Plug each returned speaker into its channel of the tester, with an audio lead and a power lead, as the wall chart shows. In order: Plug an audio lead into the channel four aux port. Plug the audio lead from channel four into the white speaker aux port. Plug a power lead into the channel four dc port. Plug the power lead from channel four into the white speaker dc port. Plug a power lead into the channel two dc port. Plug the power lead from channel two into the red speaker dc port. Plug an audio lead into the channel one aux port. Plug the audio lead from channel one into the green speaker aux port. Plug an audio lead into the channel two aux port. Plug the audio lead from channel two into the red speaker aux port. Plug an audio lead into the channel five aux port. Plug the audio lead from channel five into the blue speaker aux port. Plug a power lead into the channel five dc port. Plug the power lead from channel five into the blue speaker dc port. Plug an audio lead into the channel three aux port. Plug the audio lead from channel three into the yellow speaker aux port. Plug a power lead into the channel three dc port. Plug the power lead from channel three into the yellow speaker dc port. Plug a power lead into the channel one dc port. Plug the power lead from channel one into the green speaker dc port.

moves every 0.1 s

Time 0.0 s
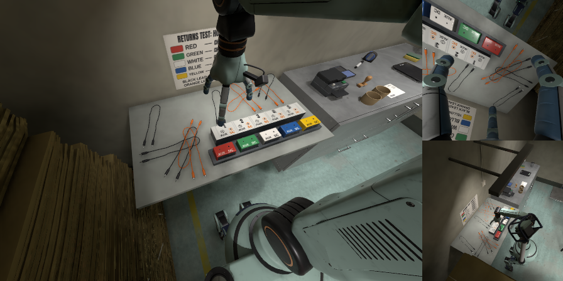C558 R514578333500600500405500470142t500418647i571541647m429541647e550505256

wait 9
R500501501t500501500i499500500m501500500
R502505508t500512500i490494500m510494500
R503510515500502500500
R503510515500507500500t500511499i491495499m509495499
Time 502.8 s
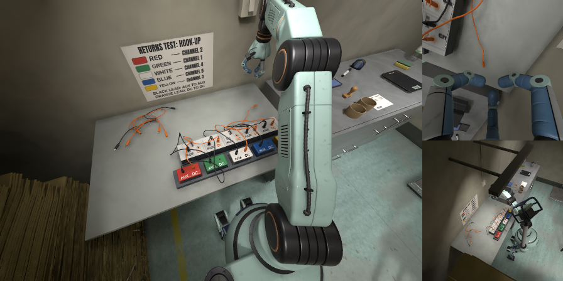C558 R556604413500600500473500596021t500479631i515509630m485509631e552546326

Rt500501501i502501502m498501502 B500496500
Rt500500501 B501490500
B502483500
B502476500
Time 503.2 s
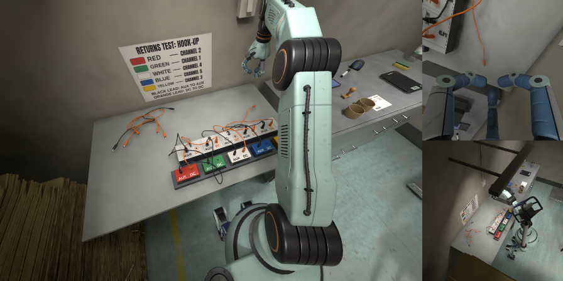C557 R556604413500600500473500596022t500480632i516509632m484509632e553546327

B502471500
B502468500
B503467500
R500500500 B503467500
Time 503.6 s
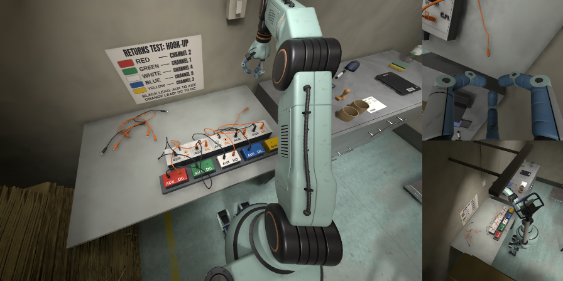C558 R556604413500600500473500596023t500480633i517510632m483510632e552546327

B503468500
B502471500
B502476500
B501482500
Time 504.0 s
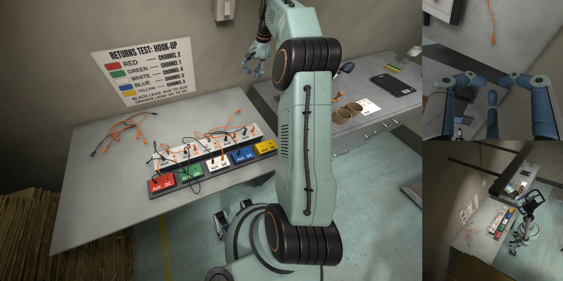C558 R556605412500600500473500596023t500480633i517510632m483510632e553546327

B501488500
B501494500
hold
hold
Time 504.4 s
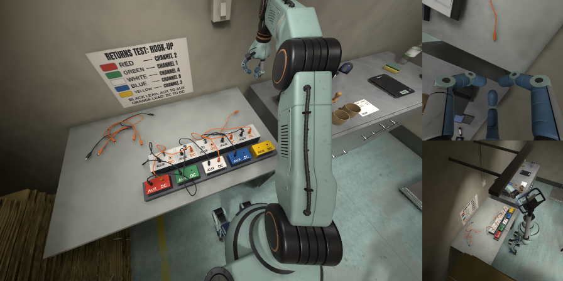C558 R556605412500600500473500596023t500480633i517510632m483510632e552546326

hold
hold
hold
hold
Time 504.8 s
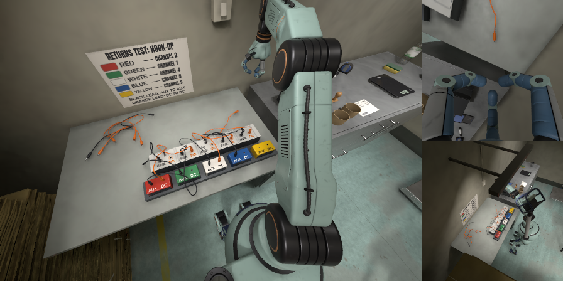C558 R556604412500600500473500596023t500480633i517510632m483510632e552546326

hold
R498506499499498501500
R497512498498496502500
R496517497497493503500
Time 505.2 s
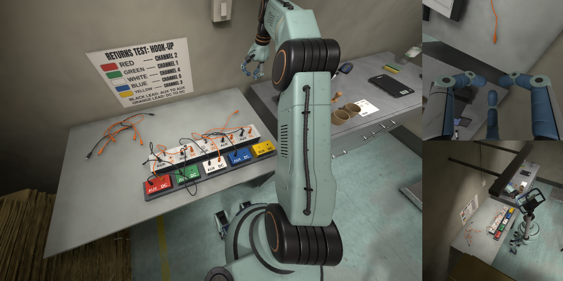C558 R555607412498600498471501596023t500480633i517510632m483510632e552546327

R495518497496490504500
R495521497495488506500
R494523496494487507500
R494525495494487507500
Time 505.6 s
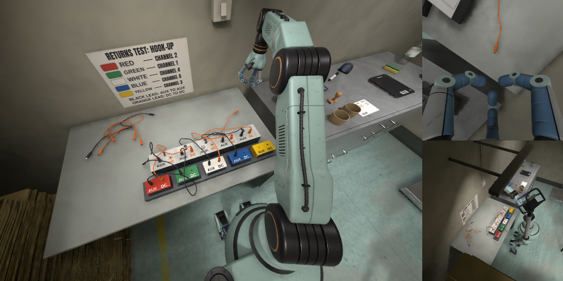C558 R552617410490599489452505588023t500480633i517510632m483510632e553551330

R494525496495487508500
R494525496496486508500
R494526495496486509500
R493526495496487509500
